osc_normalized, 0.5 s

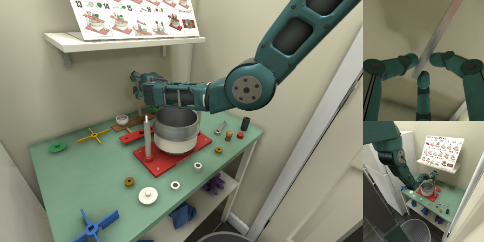R 650 128 982, 96 16 -24, -16 99 0, 20, tips 0 -17 152, 16 9 153, -16 9 152. Base. Camera 1 360 1237, 68 -50 -53, -55 -83 6

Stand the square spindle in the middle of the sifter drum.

[0.000, 0.000, 0.000, 0.000, 0.000, 0.000, 0.84, 0.000, -0.009, 0.003, 0.000, 0.001, -0.003, 0.041, -0.022, -0.002, 0.000, 0.000, 0.000]
